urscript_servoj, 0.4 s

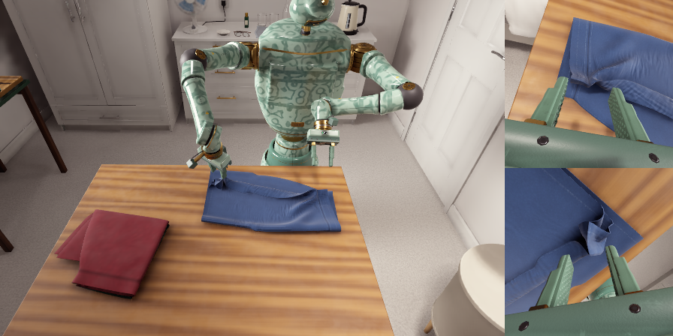R joints -58 146 38 73 -75 88 -151, 537 -313 99, -28 5 -96, -56 -82 13, 40. L joints 99 24 -109 127 65 -110 147, 499 64 124, 76 -2 -65, 0 -100 3, 50. Torso joints 258. Base. Camera 1425 -153 866, -77 -3 -64, -4 100 0
servoj([-1.0171, 2.5526, 0.6702, 1.2817, -1.3080, 1.5382, -2.6343]) # right
rq_move(162) # right
servoj([1.7366, 0.4173, -1.9021, 2.2148, 1.1269, -1.9177, 2.5706]) # left
rq_move(140) # left
set_torso([0.258])
set_base([0.000, 0.000, 0.0000])

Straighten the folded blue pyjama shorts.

servoj([-1.0494, 2.5636, 0.6590, 1.2810, -1.3296, 1.4746, -2.3793]) # right
servoj([1.7371, 0.4172, -1.9015, 2.2155, 1.1283, -1.9179, 2.5705]) # left
set_base([0.000, 0.000, -0.0001])
